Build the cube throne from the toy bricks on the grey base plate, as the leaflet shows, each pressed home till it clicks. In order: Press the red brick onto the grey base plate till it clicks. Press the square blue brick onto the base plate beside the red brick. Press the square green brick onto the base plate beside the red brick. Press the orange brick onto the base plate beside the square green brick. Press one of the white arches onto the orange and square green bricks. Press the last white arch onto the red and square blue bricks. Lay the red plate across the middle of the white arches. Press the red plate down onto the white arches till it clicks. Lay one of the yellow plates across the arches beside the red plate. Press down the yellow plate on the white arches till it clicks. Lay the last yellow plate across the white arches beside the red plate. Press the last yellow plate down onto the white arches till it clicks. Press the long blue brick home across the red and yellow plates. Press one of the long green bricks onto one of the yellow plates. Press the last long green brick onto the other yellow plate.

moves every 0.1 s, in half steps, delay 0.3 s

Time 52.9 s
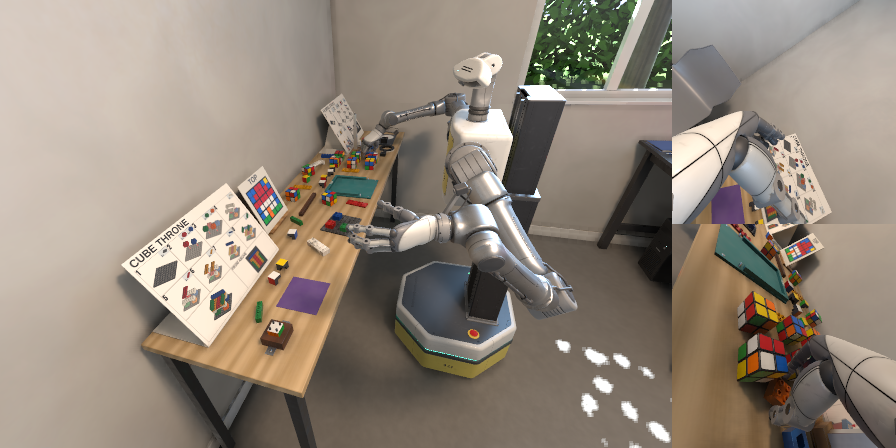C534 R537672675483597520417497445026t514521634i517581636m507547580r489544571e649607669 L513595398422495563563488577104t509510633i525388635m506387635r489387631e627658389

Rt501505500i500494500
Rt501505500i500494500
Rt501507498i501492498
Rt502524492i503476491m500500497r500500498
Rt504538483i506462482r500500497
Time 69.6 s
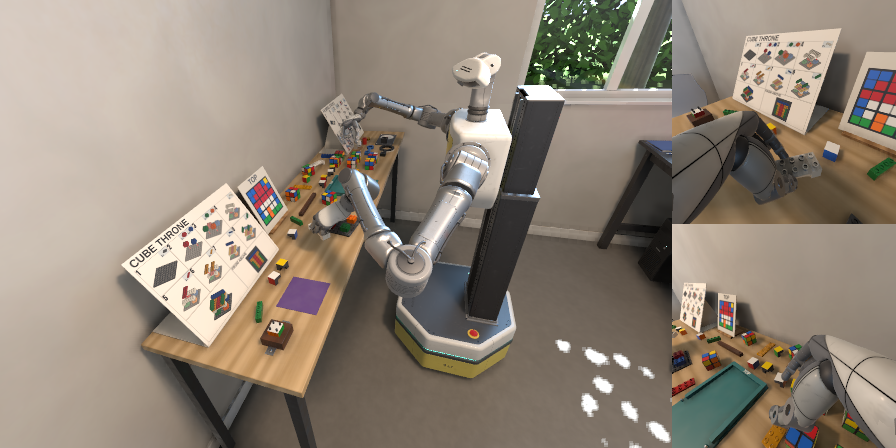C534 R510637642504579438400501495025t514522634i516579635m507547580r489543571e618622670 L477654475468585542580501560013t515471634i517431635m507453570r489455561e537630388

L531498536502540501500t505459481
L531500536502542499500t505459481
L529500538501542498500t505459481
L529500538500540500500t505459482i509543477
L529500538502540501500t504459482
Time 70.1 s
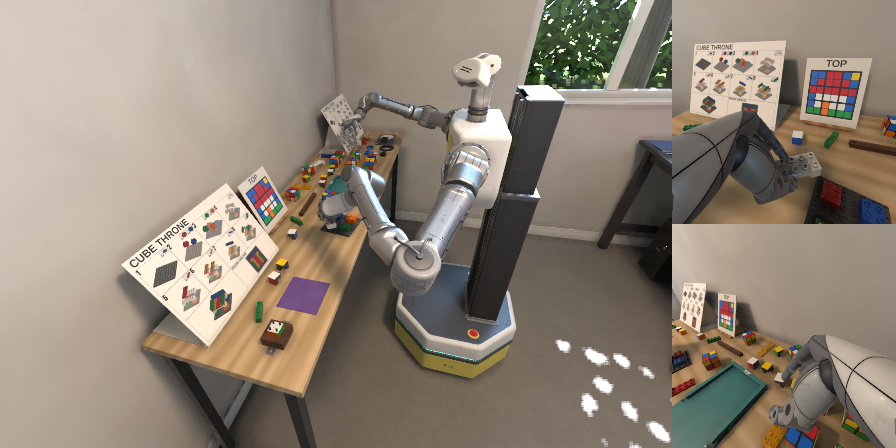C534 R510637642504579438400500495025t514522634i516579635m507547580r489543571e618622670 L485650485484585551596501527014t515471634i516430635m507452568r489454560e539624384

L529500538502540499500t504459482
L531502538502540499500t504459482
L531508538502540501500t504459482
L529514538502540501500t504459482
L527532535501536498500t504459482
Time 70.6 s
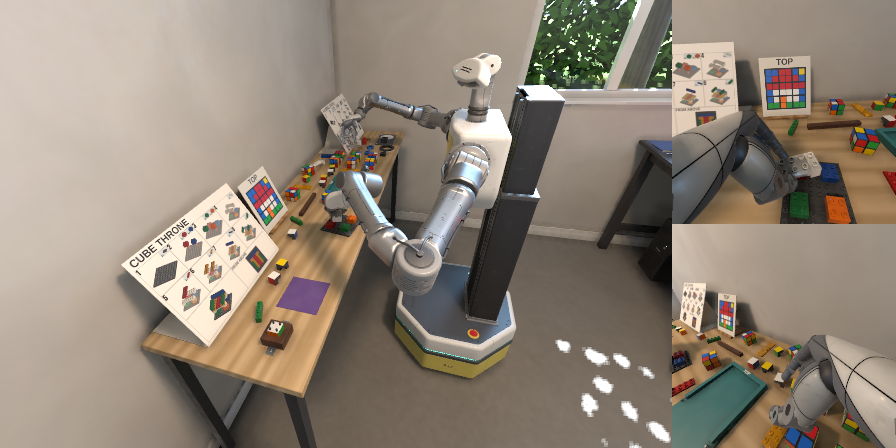C534 R510637642504579438400500495025t514522634i516579635m507547580r489543571e618622670 L493650496504585552600501491014t515471634i516430635m507452568r489454560e540623383

L525546530501532498500t504459482
L516544517502520501500t504459482
L507532504t504459482
L502520499t504459482
L501510498t504459482e505518506
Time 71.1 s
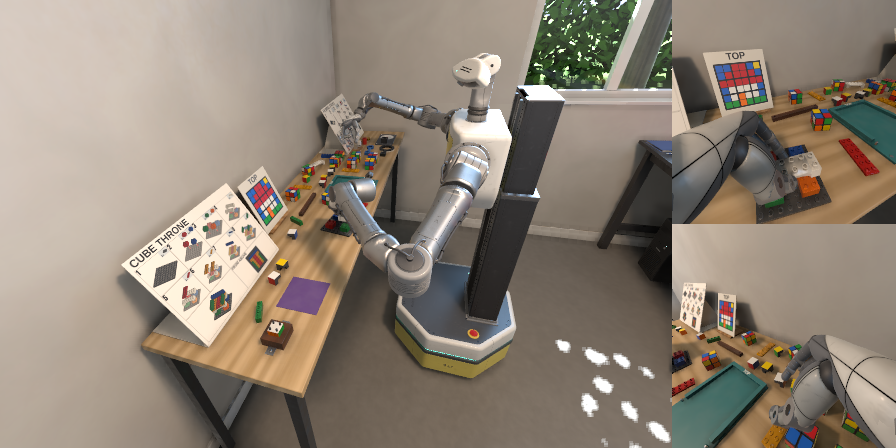C534 R510637642504579438400501495025t514522634i516579635m507547580r489543571e618622670 L501658505521585548591500460014t515471634i516430635m507452568r489454560e537628387

Lt504459482e503514505
Lt503459482
Lt503459482
Lt503459482
Lt503459482
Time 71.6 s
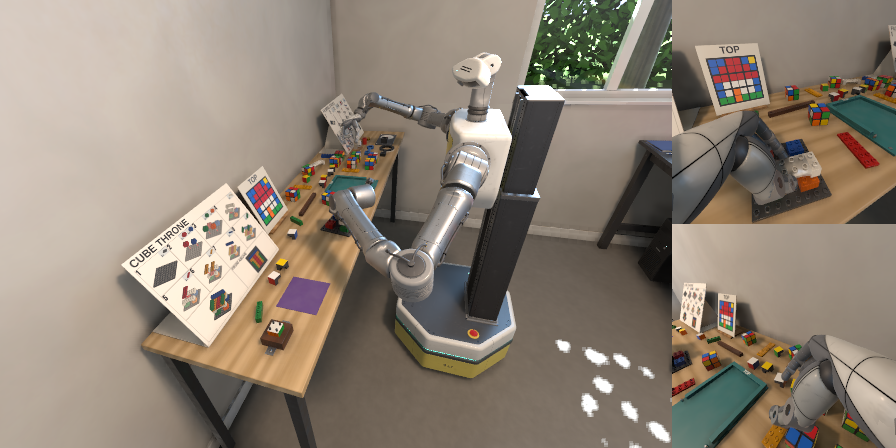C534 R510637642504579438400500495025t514522634i516579635m507547580r489543571e618622670 L501662505521585549591501459014t515471634i516430635m507452568r489454560e539633387

Lt503459482
Lt503459482
Lt503459482
L502500499t503459482
L505502497t503459482
L507506496502502501500t503459482i509544476
L507506496t503459482
L504506499t503459482
L500508500t502459482
L498508501t502459482
L500510500t502459482
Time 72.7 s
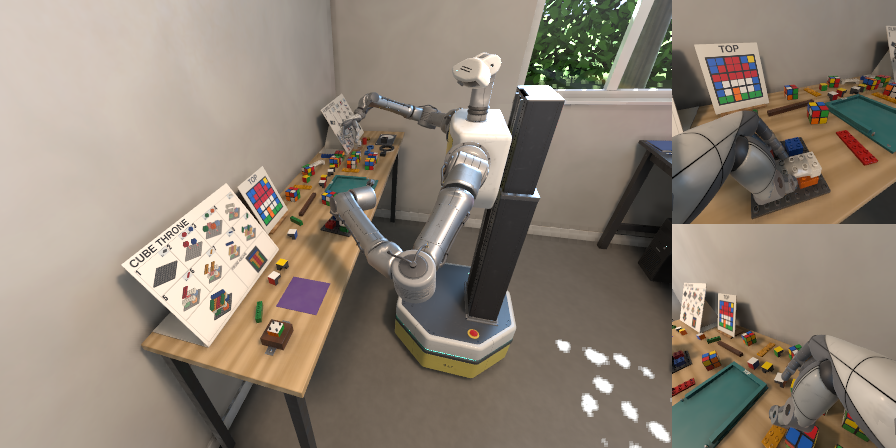C534 R510637642504579438400500495025t514522634i516579635m507547580r489543571e618622670 L502663504521584549591501458014t515471634i517430635m507452568r489454560e540633386

L502514499t502459482
L503518497t502459482
L502520499t502460482
L502518499t502460482
L502516499t505459481i508543478
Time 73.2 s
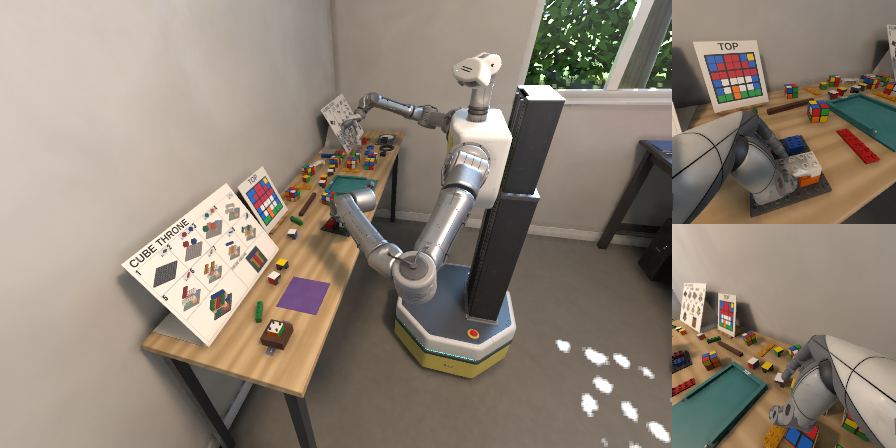C534 R511637642504579438400500495025t514522634i516579635m507547580r489543571e618622670 L502665505521584550591502458014t515471634i517430635m507452568r489454560e541634386

L502508499t505459481
L502500499t505459481
L501500498t505459482
Lt505459482
L502500499t505459481
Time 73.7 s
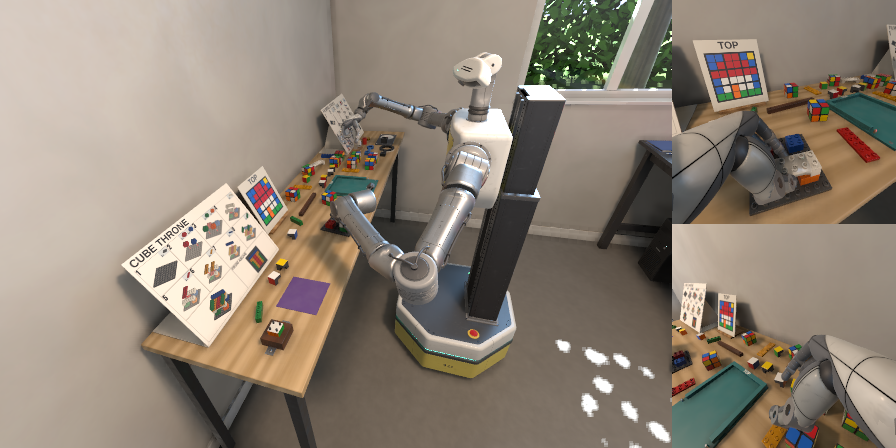C534 R511637642504579438400500495025t514522634i516579635m507547580r489543571e618622670 L502666505521584550591502458013t515470633i517429635m507452568r489454560e541635386

Lt505459481
R500498500500502500500t500498500i500502500 Lt503468488i506534486
R494500505500506500500t499495500i500506500 Lt501489497i502512497
R486504511502510501500t499494500i500507500 L501498498t500501500i501500500
R471510521502520501500t499495500 Li501499500
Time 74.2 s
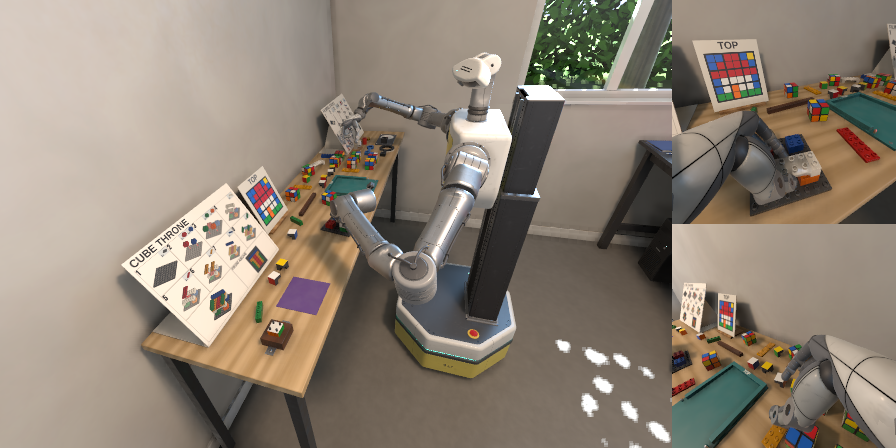C534 R510637642504579438400500495025t514522634i516580635m507547580r489543571e618622670 L502665505521584549591502458013t515470633i517429635m507452568r489454560e541634386

R458514529504528501500 L501496498i500499500
R449518537504534499500 L502486501t500499500
R446520541506536500500 L501470498t500502500i500498500
R444520542506538500500 L494446492500498500500t499506500i500493500m500501504r500501503
R445518540506538502500 L485430481498496499500t499506500m500501506r500502506
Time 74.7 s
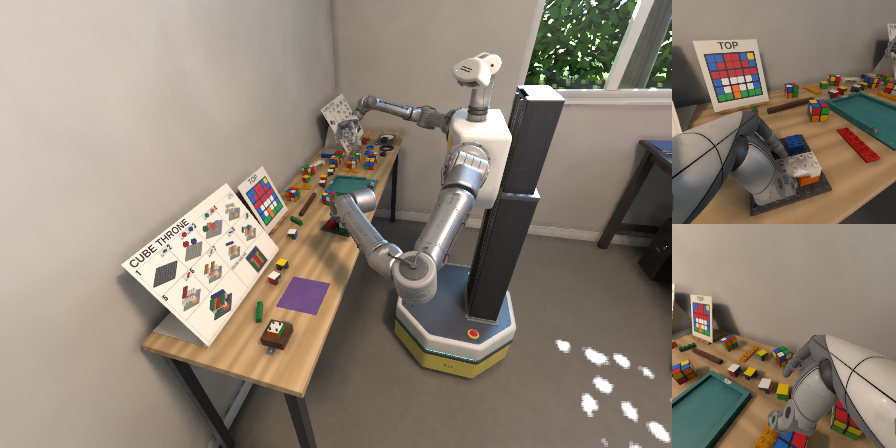C534 R502640648493580440401501512035t513515634i516587635m507547580r489543571e617622669 L502665504521584549591501458017t515473634i517427636m507452568r489454560e541634386

R445520540506540500500 L465430463498490499500t499503500i499497500m500500506r500502508
R442520541506540500500 L447444445500484500500m500500507r500501506
R441522539506540500500 L437460431500482500500m500500506r500501505
R440526534506538500500 L432472426498480499500
R441540524506534500500 L430478425498480499500
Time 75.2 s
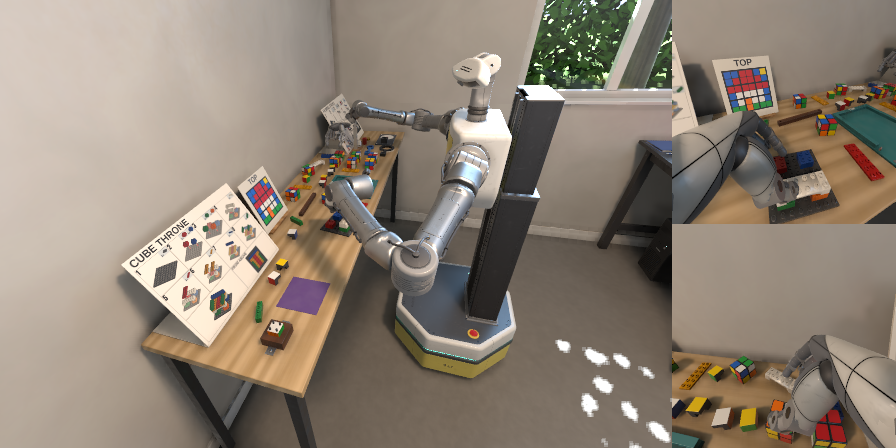C534 R486645660476582449410501544036t513515634i516587635m507547580r489543571e610625668 L496650499519585549593501463026t514478634i516421636m507452574r489456567e539624384

R446550515504528499500 L430478425498478499500m500500501
R462546503502518499500 L430478427498478501500
R481532494 L432480428498480501500
R495516494 L432478426498480501500
R501504496 L432478426498478501500
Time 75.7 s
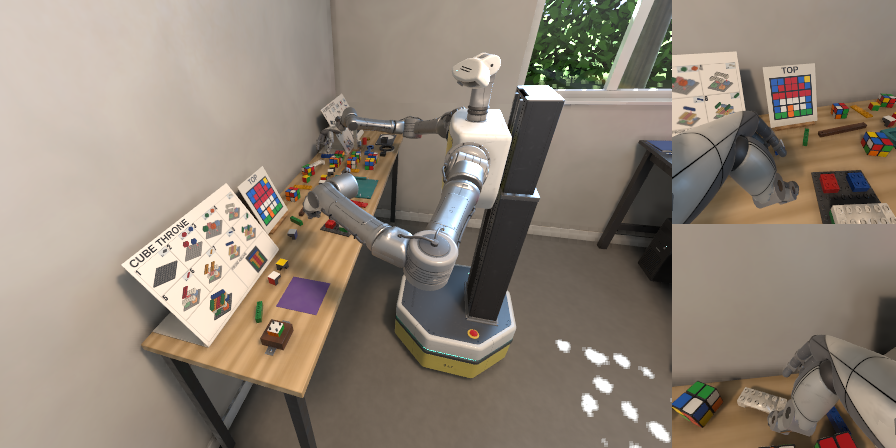C534 R470655667464584461427500568036t513515634i516587635m507547580r489543571e596632662 L476643479510585551598500481025t514478634i516421636m507453579r489457571e545613378

L437480431498480499500
L445482440496482499500
L459486457498486501500
L474490474498492501500
L489496488
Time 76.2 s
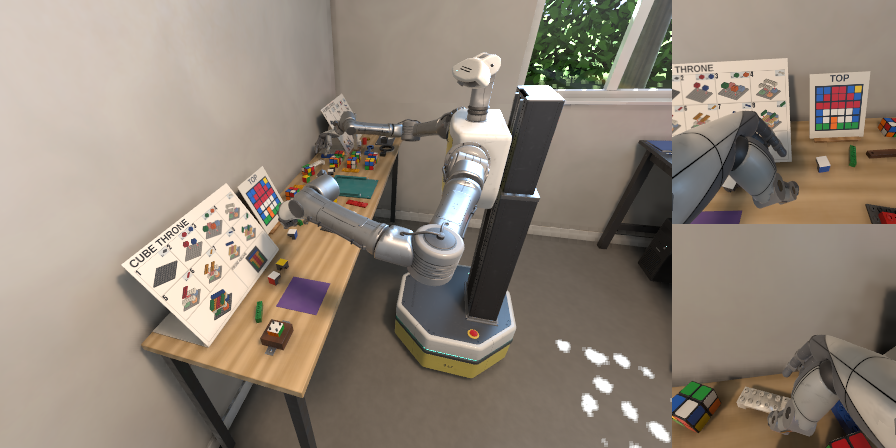C534 R469659666463585462428500569036t513515634i516587635m507547580r489543571e594635660 L458638461502586551600499499025t514478634i516421636m507453579r489457571e547608377

hold
hold
hold
hold
hold
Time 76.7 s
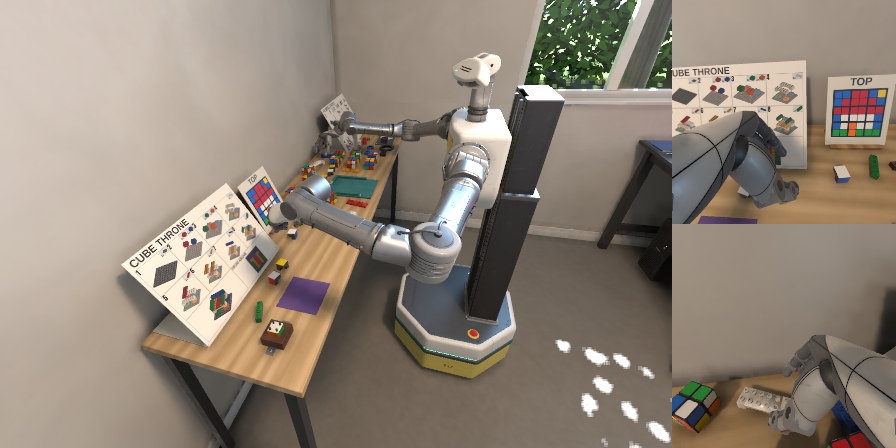C534 R469659666463585462428500569036t513515634i516587635m507547580r489543571e594635660 L452636455499587550600499504025t514478634i516421636m507453580r489457571e546607378

R503498503 L504498501
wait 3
R494506492t501505500i500496500
R484518483t501506500i500495500
R478536477i500495500
R474550474502500501500i500495500
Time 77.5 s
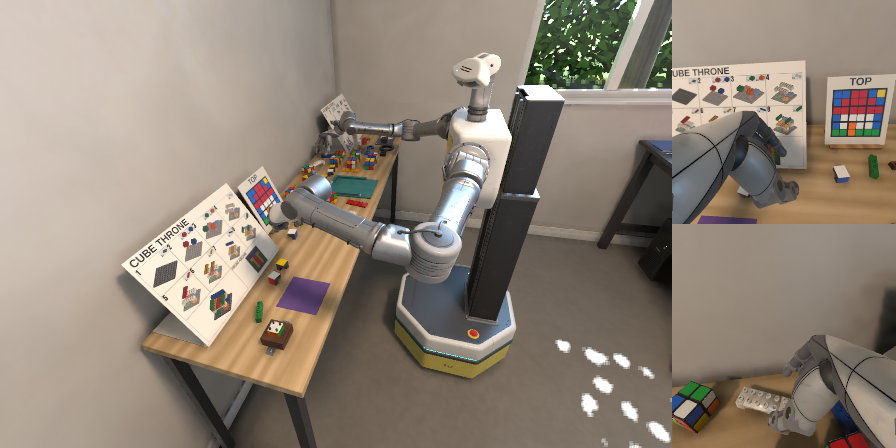C534 R469659667463585462428500569036t513515634i516587635m507547580r489543571e594635660 L452636456499587549600499504025t514478634i516421636m507453580r489457571e546607377

R483548480t500502500i500495500
R493536490t500502500i500495500
R501518496t500503500i500495500 L504496499
Rt501504500i500495500
Ri500495500
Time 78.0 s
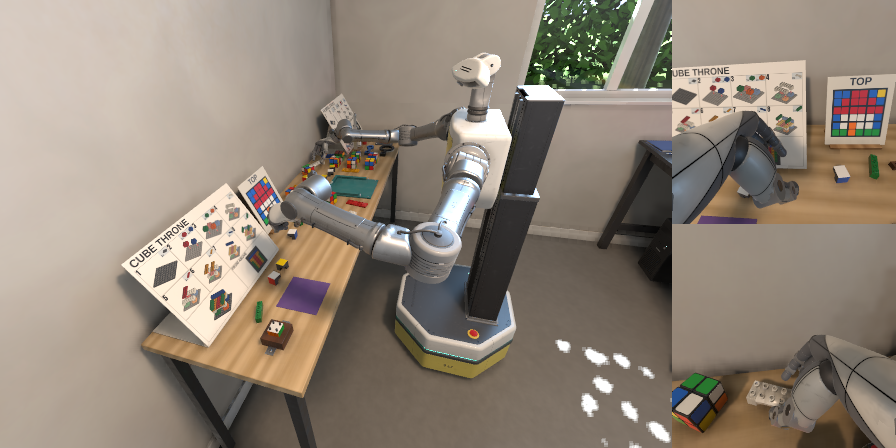C534 R463669661463585462428499569026t514521634i516579635m507547580r489543571e589641656 L452636456499587549600499504025t514478634i516421636m507453580r489457571e546607377

Rt501504500i500495500 L502498501
Ri500495500
Rt500500501i500499500
Rt501515497i502484495m500500499r500500499
Rt503532489i505469487m500500497r500500497
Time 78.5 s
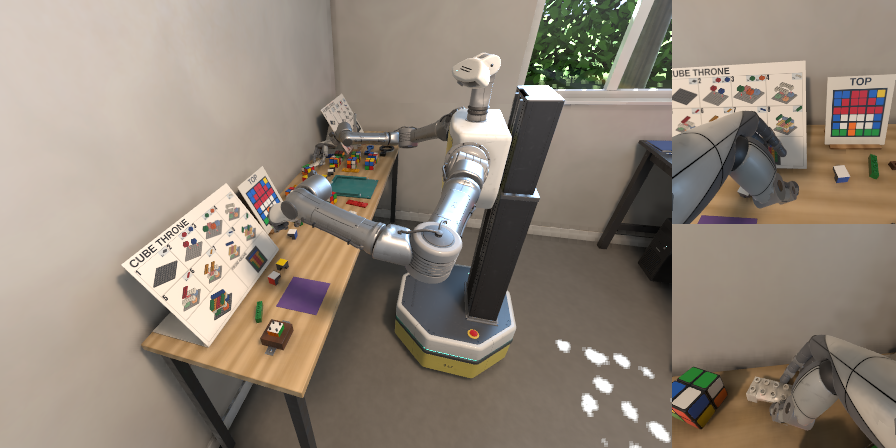C534 R463671661463585463428499569017t515526634i516572636m507547580r489543571e589642655 L452636456499587550600499504025t514478634i516421636m507453580r489457571e546607377

Rt505543481i508459479m500500496
Rt505542481r500500497
R502496501t505541482i504459478m500500497r500500497
R502486501t505541482m500500497r500500497
R502468501t505541481m500500497r500500497
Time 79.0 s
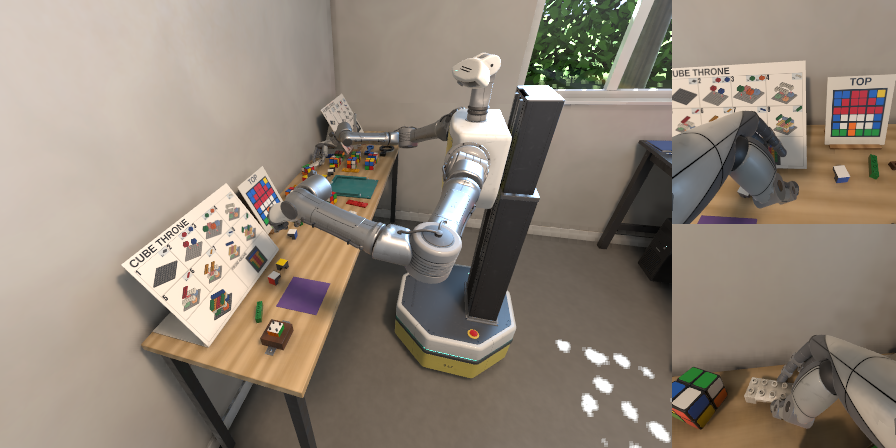C534 R463671661463585463428499569013t515529634i519570635m507547576r489543568e589642655 L452636456499587550600499504025t514478634i516421636m507453580r489457571e546607377

R503438497t505541481m500500497r500501497
R504416487t505541481m500500497r500501497
R510416459500498500500t505540481m500500497r500501497
R514432429500496500500t505540482m500501497r500501498e496480507
R517460407498494499500t505540482r500501499e498498499
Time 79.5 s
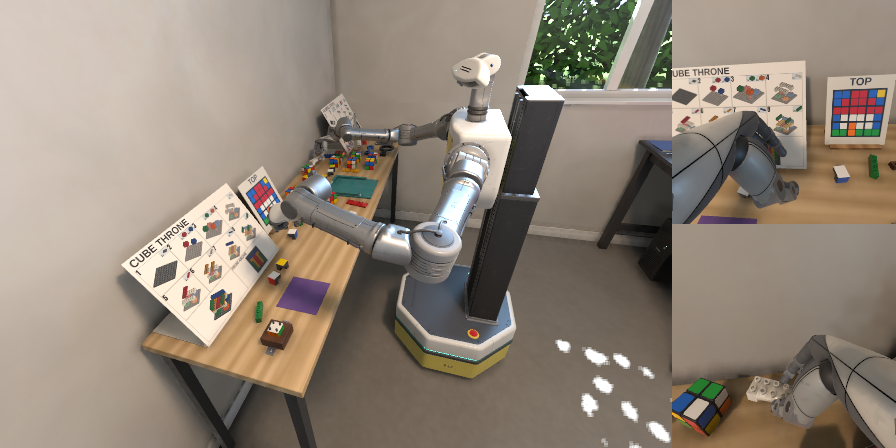C534 R463662661463585463428499569013t515529634i516570635m507547572r489544563e589639656 L452636456499587549600499504025t514478634i516421636m507453580r489457571e546607377

R519484393498494499500t505540482m500501499r500502499e494512492
R520498389500494500500t505540482
R520500389500494500500t505540482
R520500389498494499500t505540482
R520500389498492499500t505540482
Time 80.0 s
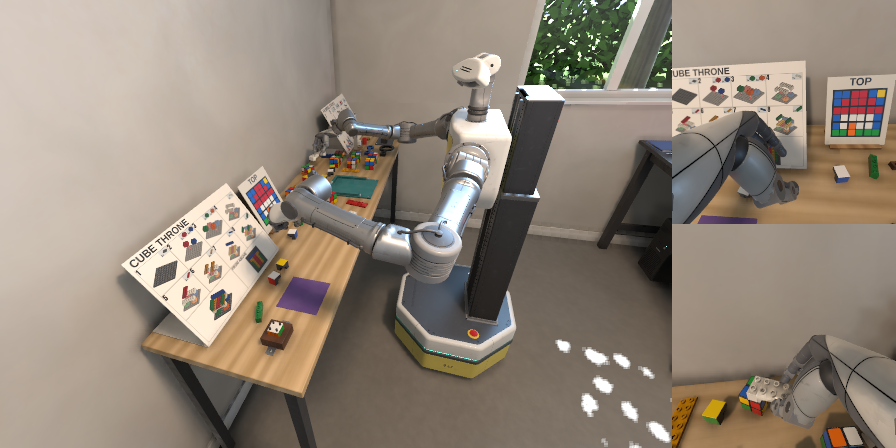C534 R467650638464585462426499567013t515529634i516570635m507548568r489546560e588637657 L452636456499587550600499504025t514478634i516421636m507453580r489457571e546607377

R520500389t505540482
R520500389498494499500t504540482e467518471
R519498391498494499500t504540482
R520498389500492500500t504540482
R520498389500492500500t504540482
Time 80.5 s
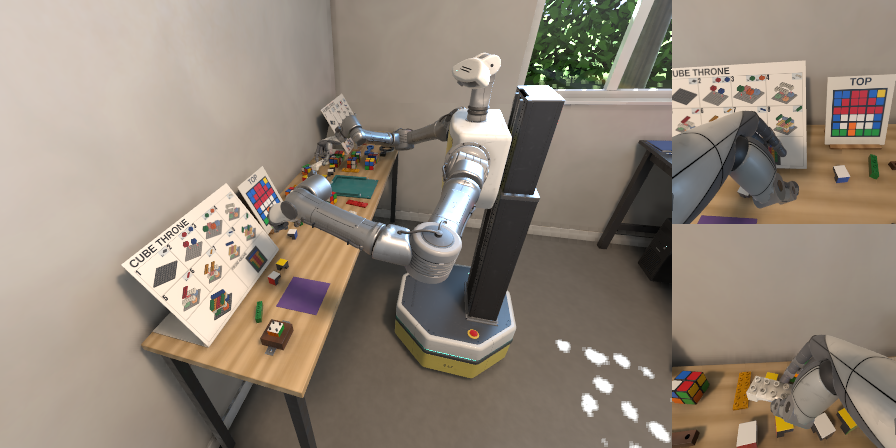C534 R472650609466585460423499563014t515529634i516570635m507548568r489547560e583644651 L452636456499587550600499504025t514478634i516421636m507453580r489457571e546607377

R521498392498494499500t504540482
R521498392498494499500t504540482e454512451
R519498391500494500500t504540482e451508448 Le497512503
R519498391500494500500t504540482e450510442
R519498391500492500500t504540482e450512435
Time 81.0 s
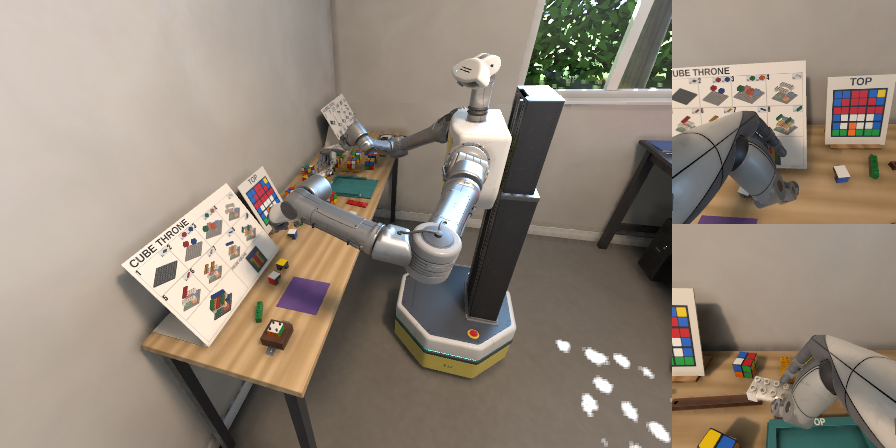C534 R477650579468585457419499559014t515529634i516570635m507548568r489547560e573649641 L452636456499587550600499504025t514478634i516421636m507453580r489457571e546607377

R521498392498492499500t504540482e453510434
R521498392498494499500t504540482e452506430
R521498392500494500500t504540482e454504424
R521498392500494500500t504540482e457502421
R521502392498494499500t504540482e461500420
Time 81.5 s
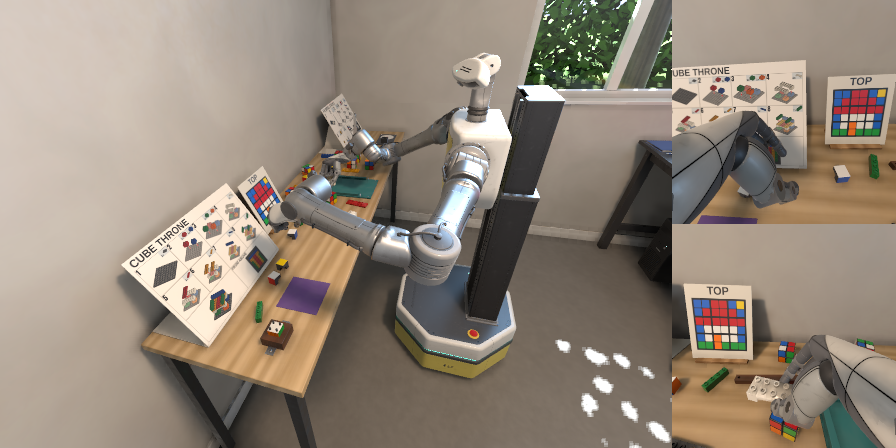C534 R482650549470585456416499554014t515529634i516570635m507548568r489547560e560652626 L452636456499587549600499504025t514478634i516421636m507453580r489457571e546608378

R520508395498494499500t504540482
R518530411500494500500t504540482e483508439
R513548435t504540482e488496471
R508546467t504540482e495494496
R505532491t503540482
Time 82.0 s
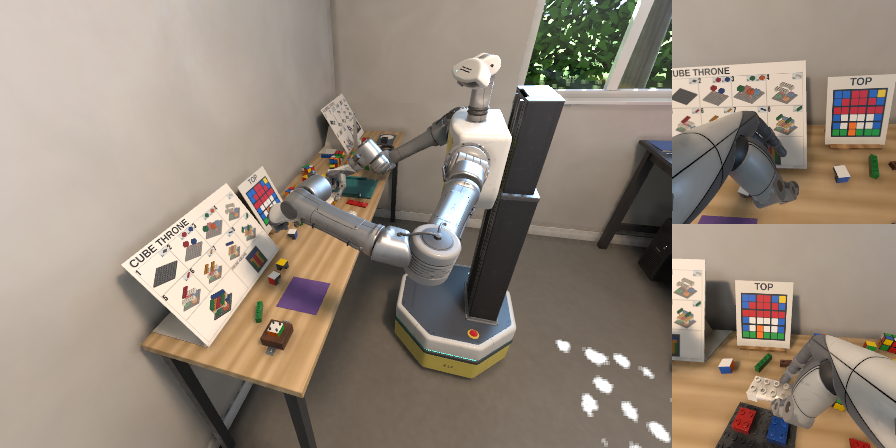C534 R487652520473585454413499550014t515529634i516570635m507548568r489547560e549653605 L452636455499587549600499504025t514478634i516421636m507453580r489457571e546608378

R501518502t503540482
R501508502t503540482
Rt503540482
Rt503540482
Rt503540482
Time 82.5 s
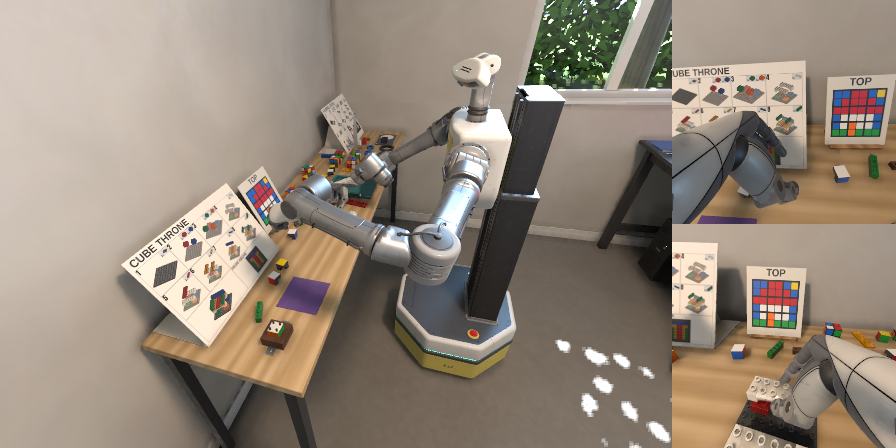C534 R488661514473585454413499549014t515529634i516570635m507548568r489547560e549653602 L452636456499587550600499504025t514478634i516421636m507453580r489457571e545608378

Rt503540482
Rt503540482i509458478
Rt503540482
Rt503540482
Rt503540482
Rt503540482
R506502502t503540482
R508506502499498502500t503540482
R507506504t503540482
R503506503t503540482
R500506500t503540482
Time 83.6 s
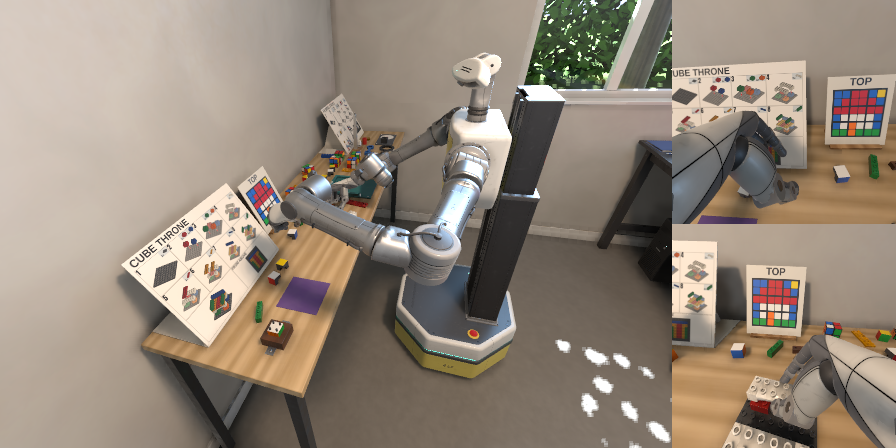C534 R488662514473585454413499549014t515529634i516570635m507548568r489547560e549654602 L452636455499587550600499504025t514478634i516421636m507453580r489457571e546608378

R500506500t503540482
R501510502t502540482
R503514503t502540482
R501518502t502540482
R502520501t502540482
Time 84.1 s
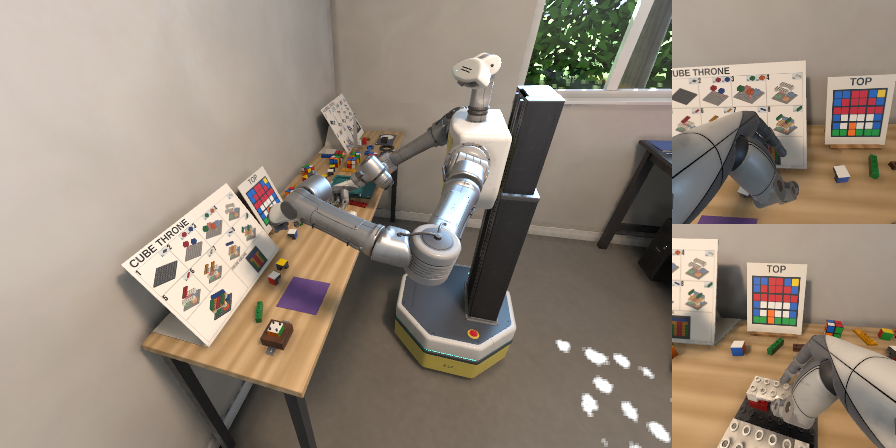C534 R488664514473584454413499548014t515529634i516570635m507548568r489547560e550655603 L452636455499587550600499504025t514478634i516421636m507453580r489457571e546608378

Rt502540482
Rt505540482
R501508502t505540482
R501500502t505540482e494492500
R501500502t505540482
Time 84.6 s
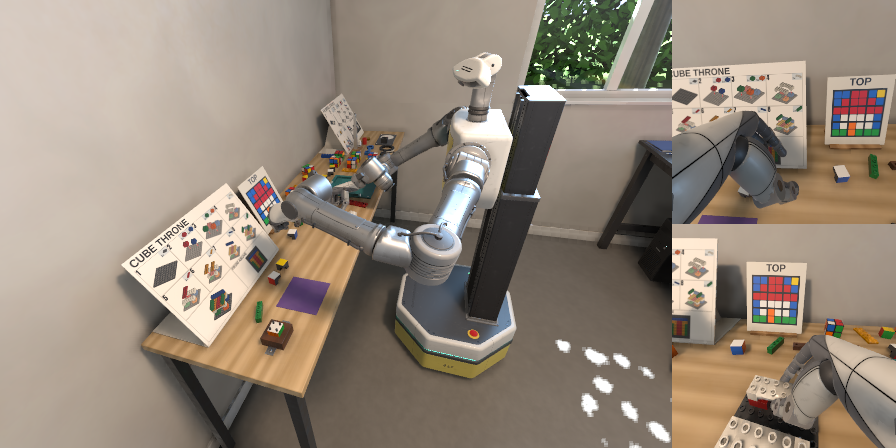C534 R488665514472584453413498549013t515530633i516570635m507548568r489547560e551657603 L453636455499587550600499504025t514478634i516421636m507453580r489457571e545608378

Rt505540482
Rt505540482
Rt505540482
Rt503531489i506467486
R502500501t501511497i502488497
R502498501t500500499i500501500
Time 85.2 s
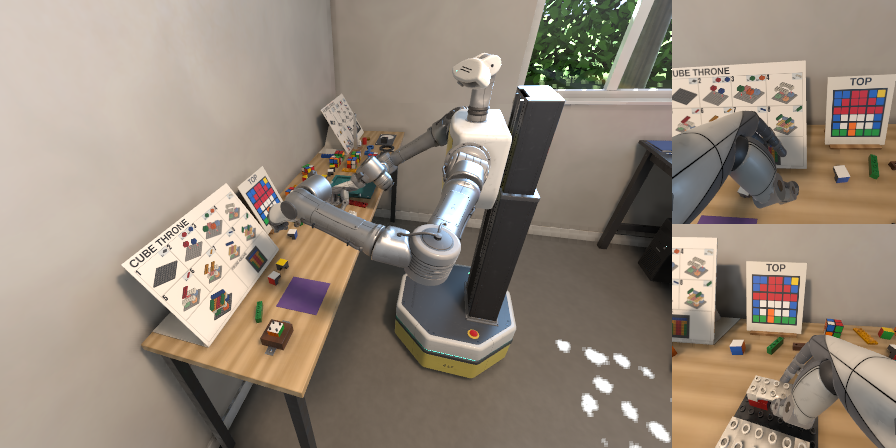C534 R488665514473584454413499549014t515530633i516570635m507548568r489547560e551655603 L453636456499587550600499504025t514478634i516421636m507453580r489457571e545608378

Rt500500499
R502496501t500500499i500501500
R504486501t500500501
R504474501t500498501i500502500
R502456501t499494501i500506500m500499503r500499503
R502444501t499495500m500499507r500497506
R502450501m500498508r500497507e479472494
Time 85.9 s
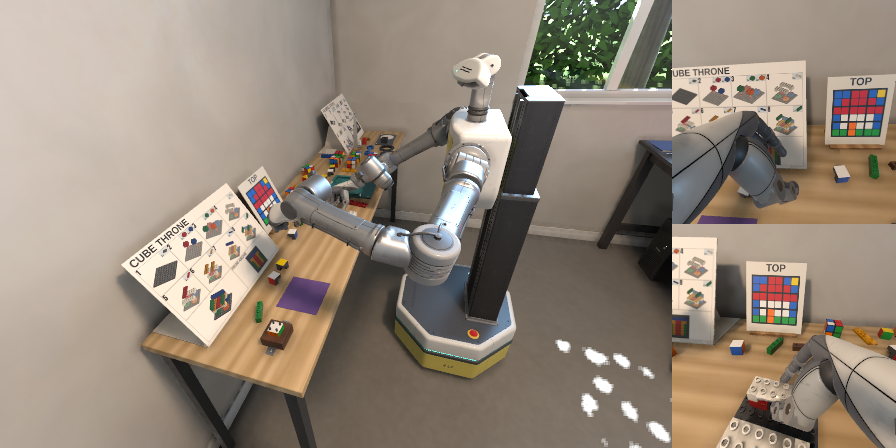C534 R488664514473584454413499549018t515527633i516573636m507548568r489547560e550655603 L452636456499587550600499504025t514478634i516421636m507453580r489457571e545608378

R502464501m499500507r500498507
Rm499500505
R502494501r500500503
Rt500501500
hold
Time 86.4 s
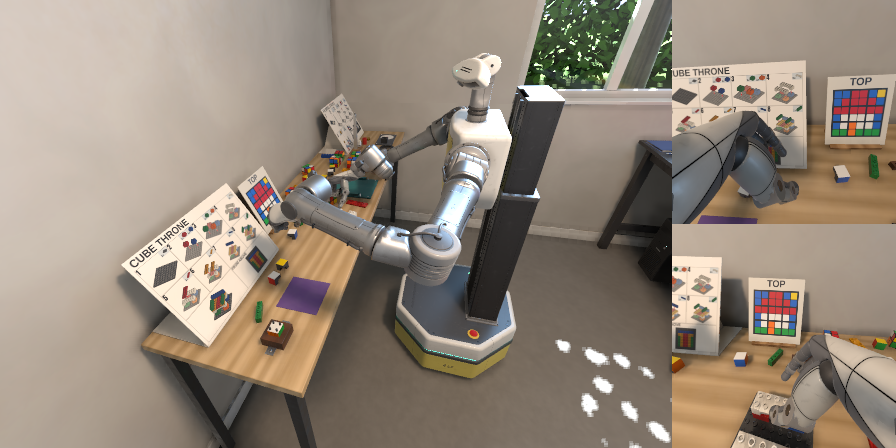C534 R488653514473584454413499549025t514522634i516579636m507546577r489543568e546650602 L452636455499587550600499504025t514478634i516421636m507453580r489457571e545608378

Rm500501501
Rt499497501i499505501
Rt497487502i499515502
Rt496476501i500522501
Rt496474498i501525497
Rt497481497
Ri500508498
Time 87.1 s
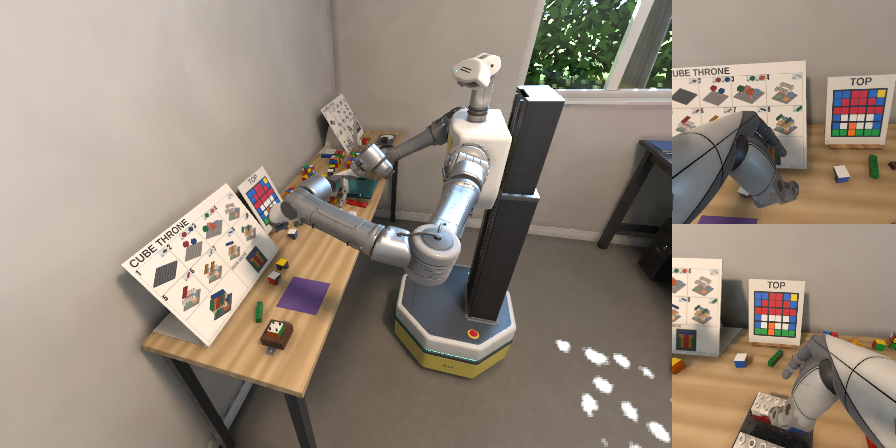C534 R488652514473584454413499549033t513517635i516587637m506547580r489543571e546649602 L452636456499587550600499504025t514478634i516421636m507453580r489457571e545608378

hold
hold
R505492504502496501500t501504501i500497501
R506488508502492499500t501508501i500493501
R510488515505482497500t502510501i500490501
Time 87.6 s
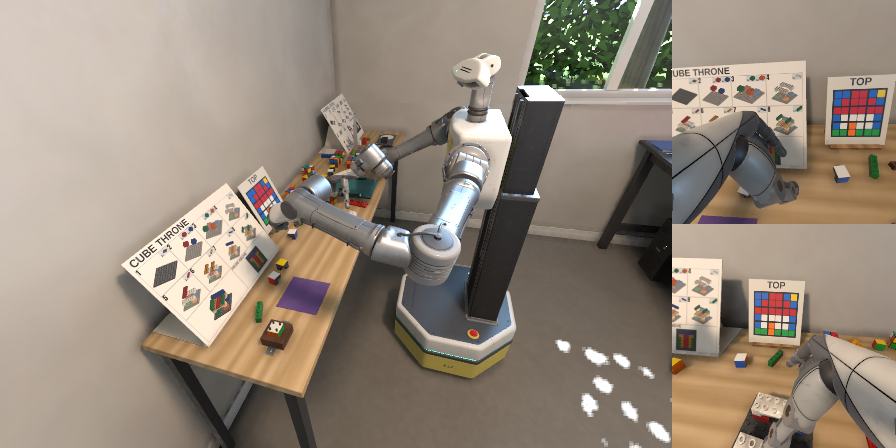C534 R488652514473584454413499549073t509490633i516611635m506547580r489543571e546649602 L452636456499587550600499504025t514478634i516421636m507453580r489457571e545608378

R515490521507474498500t502510500i500490500
R517492526509468496500t502510499i500490499
R519494528509464496500t502510497i500490496
R519496528509464496500t502509493i500490492
R519496528511464497500t502509491i500491490e511470553
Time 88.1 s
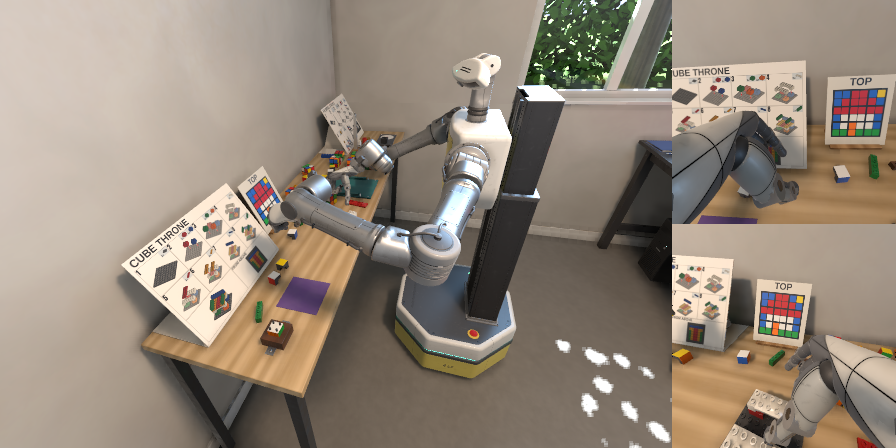C534 R490651517480587454407498538057t510501634i516601636m506547580r489543571e546647607 L452636456499587550600499504025t514478634i516421636m507453580r489457571e545608378

R519496527511464499500t502509491i500494494e511466549
R519496527511464499500t501504495i500496496
R519496527511464499500i500497498
R519496527510464501500t500500499
R519498527510464501500t500501500i500499500
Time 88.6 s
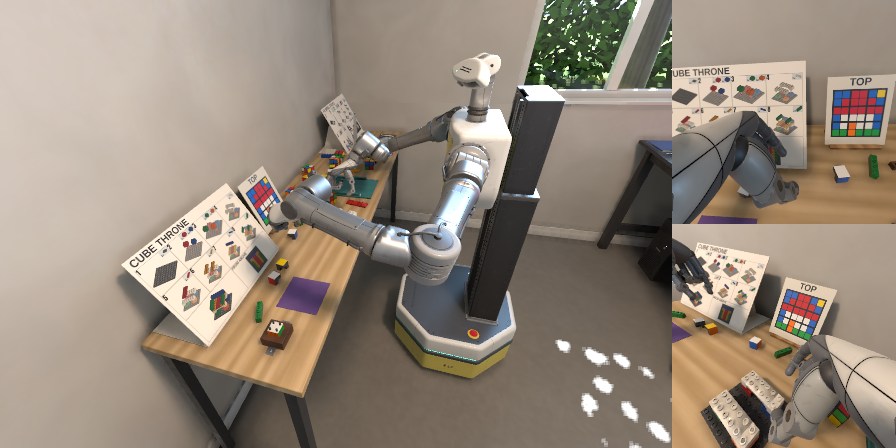C534 R495650524496591459400498505032t514517624i516584625m506547580r489543571e550640621 L452636456499587550600499504025t514478634i516421636m507453580r489457571e546608378

R519498528510466501500t500501502
R519496528510466503500t500504501i501495499m500500499r500500499
R519498527510464503500t500501500i500499500m500499500r500500501
R520498525511464505500t500501499i500498500r500500501
R522498525509464505500i499503501
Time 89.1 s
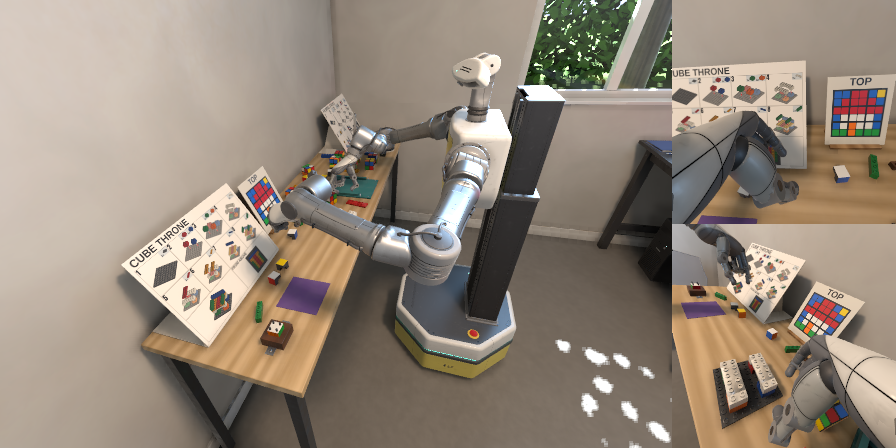C534 R500650531508595470404499472029t514519623i517581623m506547580r489543571e553633632 L452636456499587550600499504025t514478634i516421636m507453580r489457571e546608378

R521498527509464505500i500502500
R521498527509464505500m500501500
R522500525508464507500
R522504525508464507500
R523508528508466509500
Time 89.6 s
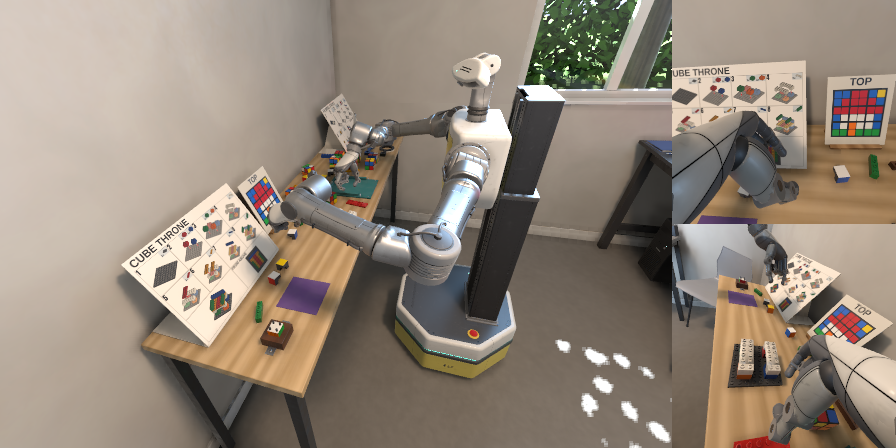C534 R506650538512598482418499442026t515521622i517580624m506546580r489543572e557625640 L452636456499587550600499504025t514478634i516421636m507453580r489457571e546608378

R523512528506466508500
R522526525506468508500
R519538520505472506500
R513540512503482503500
R507532504
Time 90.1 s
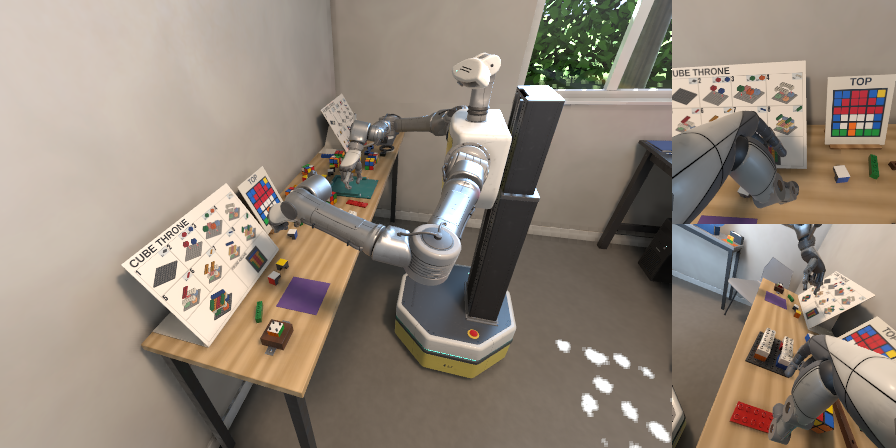C534 R511652546508599493442499419027t515521622i517581623m506547580r489543572e562621646 L452636456499587550600499504025t514478634i516421636m507453580r489457571e546608378

R504516499
R502504501
R502500501
hold
hold
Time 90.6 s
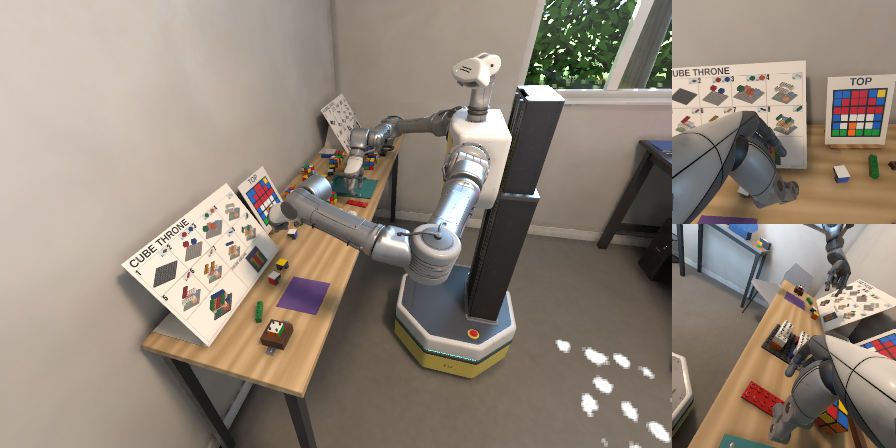C534 R513661548506600497453500411027t515521622i517581623m506547580r489543572e565624648 L452636456499587550600499504025t514478634i516421636m507453580r489457571e546608378

R502510501
R504526501500502500500
R504548499
R504562499500502500500
R504552499
R504534501
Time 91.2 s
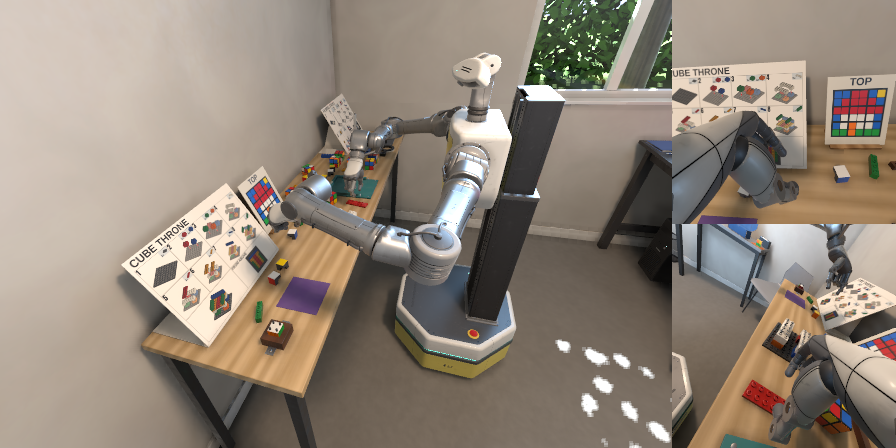C534 R514664548506600497453500412027t515521622i517581623m506547580r489543572e566626648 L452636455499587550600499504025t514478634i516421636m507453580r489457571e546608378

R502516501
R502508501
hold
hold
hold
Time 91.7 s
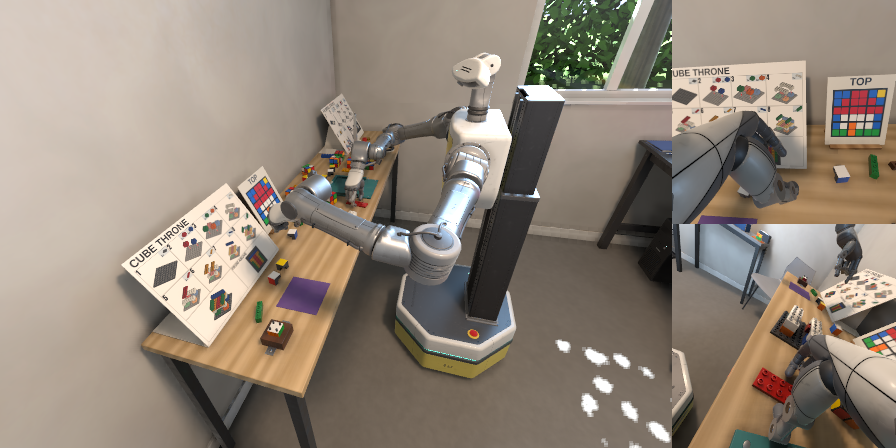C534 R514675548507600497452500412027t515521622i517581623m506547580r489543572e568634646 L452636456499587550600499504025t514478634i516421636m507453580r489457571e546608378

Rt500503500i500497500
Rt501505500i500495500
Rt501505500
Rt501505500i501495500
Rt501505500i501495500
Rt501505500
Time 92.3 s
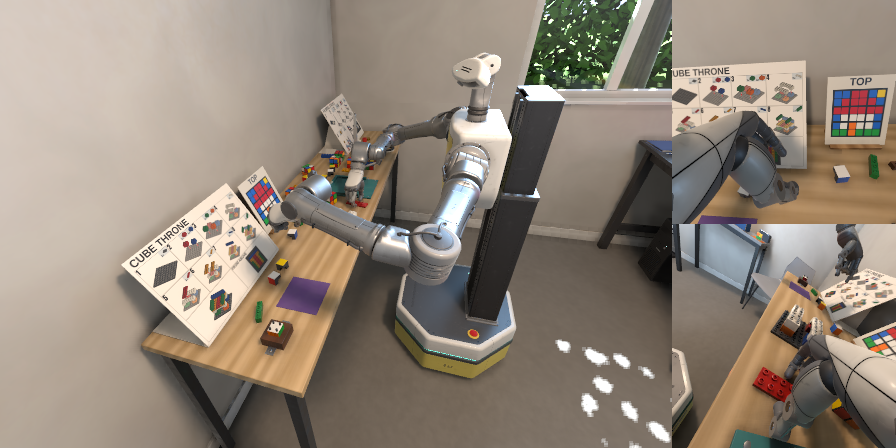C534 R514676548506600497452500412022t515524622i517577623m506547580r489543572e568634646 L452636456499587550600499504025t514478634i516421636m507453580r489457571e546608378

Rt501505500i500496500
Rt500501500i499500500
Rt500504498i500495498m500500499r500500499
Rt500504498i501495498m500500497r500500497
Rt500505499m500500496
Rt500505499r500500497
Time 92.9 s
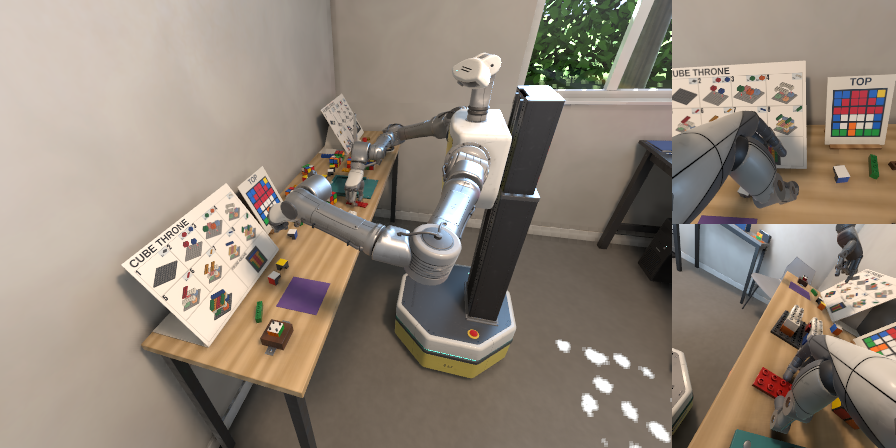C534 R514676548506600497452500412013t516530622i518572623m507547580r489543571e568634646 L452636456499587550600499504025t514478634i516421636m507453580r489457571e546608378

Rt500506499i501495499m500500498r500501497
Rt500507498i501494498m500500498
Rt500507498i501493498m500500497r500501498
R502498501t500508498i501492498m500500497r500501498
R502496501t500509497i501491497r500501498
R502492501t500510497m500500498r500500498
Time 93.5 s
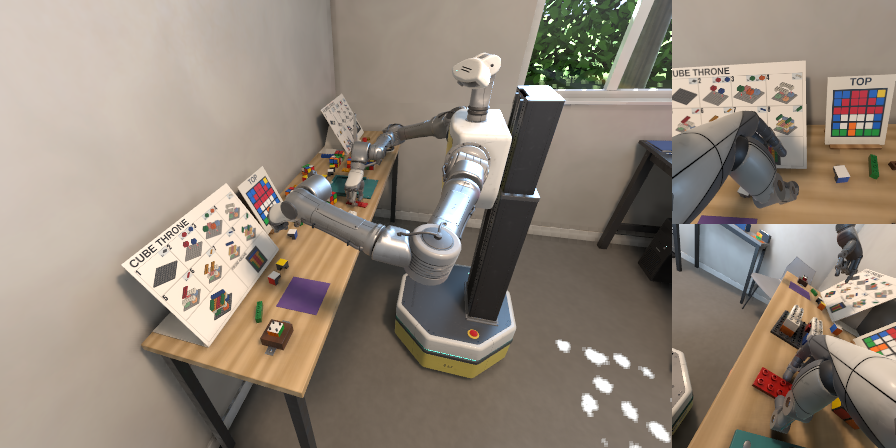C534 R514675548506600497452500412013t516530622i518571623m507547575r489544566e568634646 L452636456499587550600499504025t514478634i516421636m507453580r489457571e546608378

R502490501t501511497i502489496r500500498
R502484501t501512497m500501498
R502476501t501513496i502488495m500501498r500501498
R502458501t501513496i502487495m500501498
R502436501t501513496m500500498r500501498
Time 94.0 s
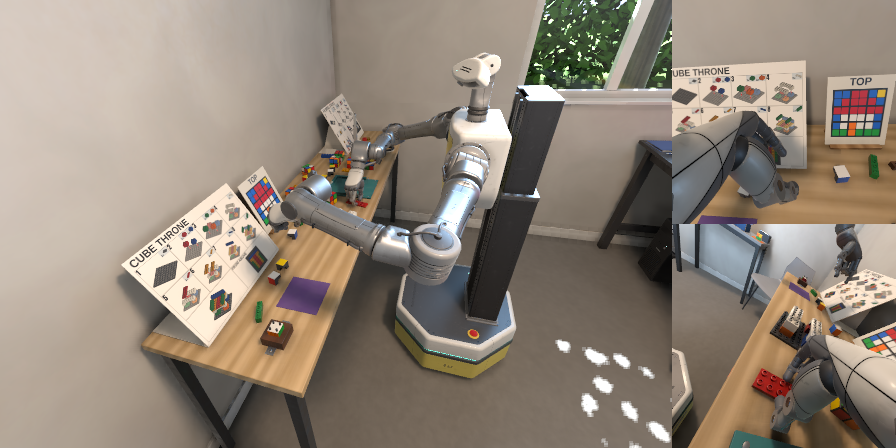C534 R514674548506600497452500412013t516530622i518571624m507547571r489545563e568633646 L452636456499587550600499504025t514478634i516421636m507453580r489457571e546608378

R498420493t501513496
R490412476t501513496
R479424452t501513496
R469450428t501513496
R463476414t501513496
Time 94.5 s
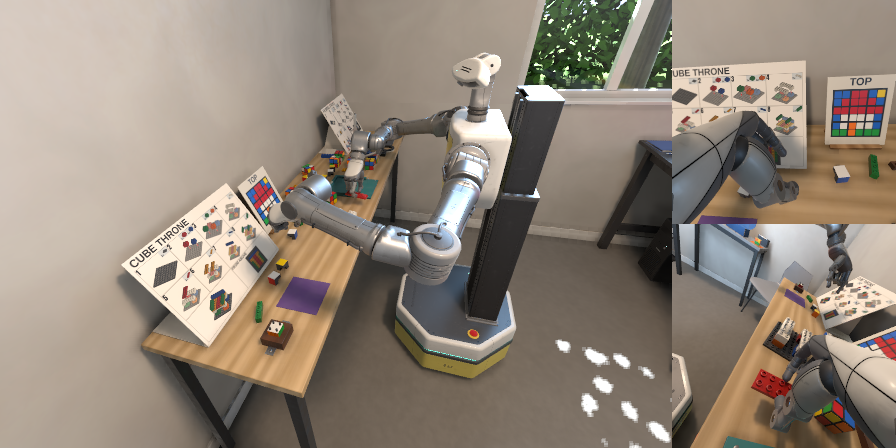C534 R514662547506600497452500412013t516531622i518571624m507548568r489547561e565625647 L453636456499587550600499504025t514478634i516421636m507453580r489457571e546608378

R460492409t501513496
R461500407t501513496
R462504408499500502500t501513496
R465516419t501513496
R472538438499500502500t501513496e472514438
